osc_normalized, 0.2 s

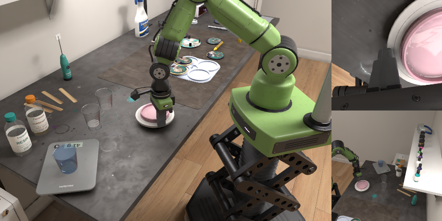R 375 -94 39, 0 0 -100, 11 -99 0, 0. Camera 561 700 691, -20 -78 -59, -97 25 -1

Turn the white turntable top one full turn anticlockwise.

[-0.001, 0.003, -0.006, 0.000, 0.000, 0.000, 1.00]
